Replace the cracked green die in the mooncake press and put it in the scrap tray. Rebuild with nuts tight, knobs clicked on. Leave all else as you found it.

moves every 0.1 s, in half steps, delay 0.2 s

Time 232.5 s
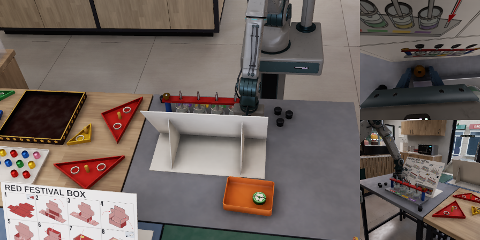C544 R533798536500600500401500517046e549668584

R500500500500500500460
R500500500500500500460
hold
hold
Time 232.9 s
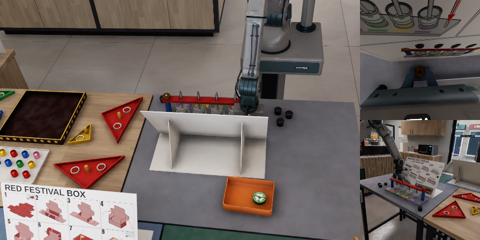C544 R533798536500600500401500517027e549668584

hold
R500476500500492500500
R500448500500480500500
R500422500500462500500
R500406500500448500500
R501398498501440498500
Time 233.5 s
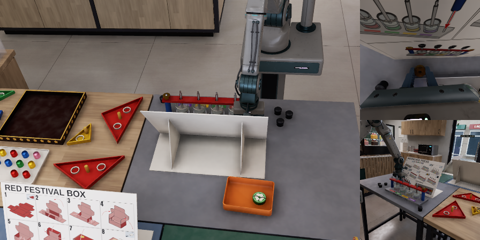C544 R533790536500600500400500507027e550663590

R500396500501440498500
R500398500500438500500
R502398501500434500500
R501398503501428498500
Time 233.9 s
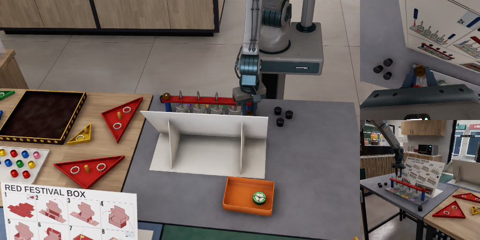C544 R533769536500600500407500463027e550654603

R500400504501422498500
R501406507498414499500
R502416510498410499500
R503436517500416500500
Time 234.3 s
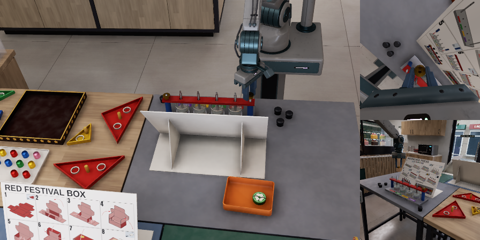C544 R534747537500600500440500420027e552648614

R503460521500422500500
R506498529501426498500
R507532537501430498500
R508564539500428500500
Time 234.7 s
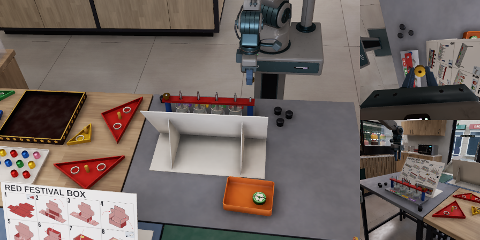C544 R534735541500600500498500400027e554645620

R507582541498428499500
R508586539498432499500
R505582536500442500500
R505568527500462500500
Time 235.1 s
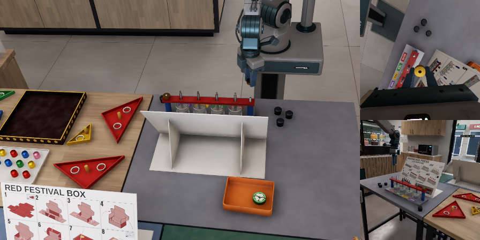C544 R536750549500600500549500413027e551646621

R505550518500482500500
R502526510500492500500
hold
hold
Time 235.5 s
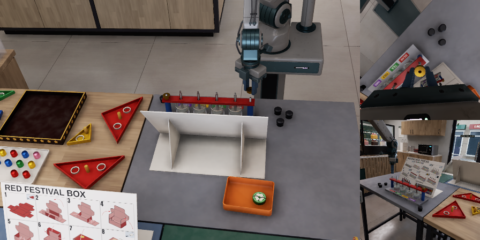C544 R537763554500600501569500427027e548647619

hold
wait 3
R499514497
R497528496
R499532497
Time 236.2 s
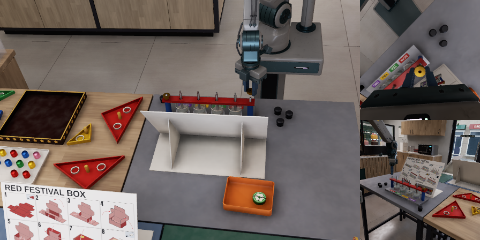C544 R537764554500600500569500428027e547648618

R500526500
R502522501
R500520500
R500512500
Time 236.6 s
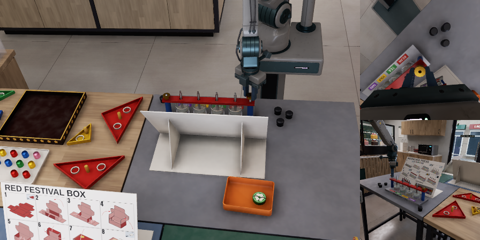C544 R537770554500600500569500428027e545650615

hold
hold
R499502502500520500500
R499502502500558500500
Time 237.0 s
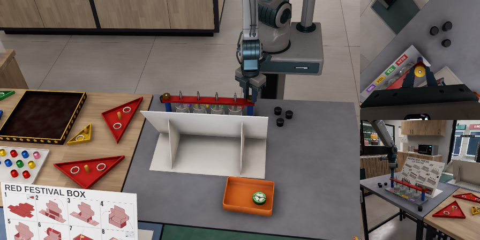C544 R537772554500600500569500428027e544650614

R499502502500584500500
R500502500499592502500
R500502500502594501500
R500502500502594501500
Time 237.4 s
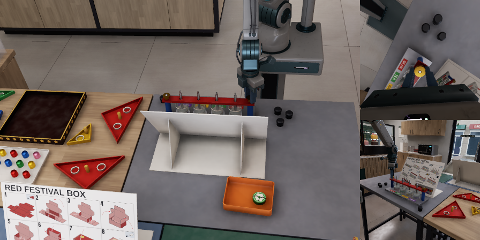C544 R537772554500600500532500405027e548650613

R500502500502594501500
R500502500502594501500
R501500498500594500500
R501500498500594500500
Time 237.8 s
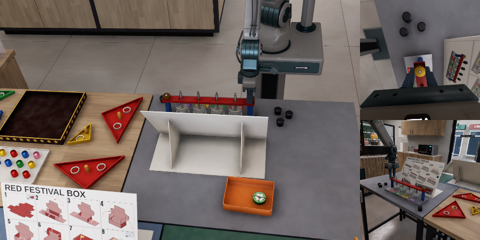C544 R537772554500600500464500407027e552649611

R501500498500594500500
R501500498500594500500
R500500500500594500500
R498500499500594500500
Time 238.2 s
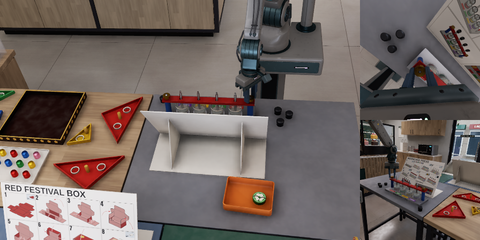C544 R537772554500600499413500451027e556649610

R498500499502594501500
R500500500502592501500
R500502500500592500500
R499502502499594502500
